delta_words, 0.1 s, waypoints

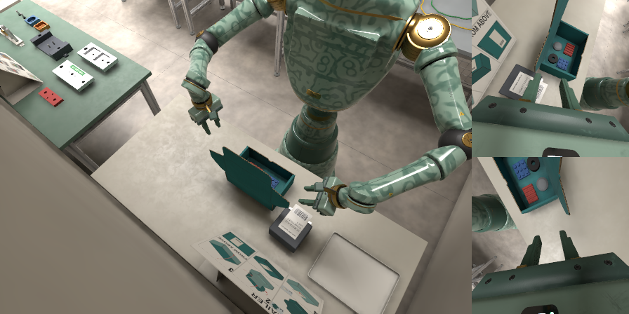R -152 851 609, 11 99 -11, -75 1 -67, 37. L 164 887 344, -57 75 34, 46 -5 89, 38. Base. Camera 1919, -7 87 49, 100 8 0

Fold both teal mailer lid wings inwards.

R down 20 near 50 tipnear 1 ccw 9 L left 20 down 15 near 20 tipnear 1 cw 10 tipleft 4 close 5 B500499500
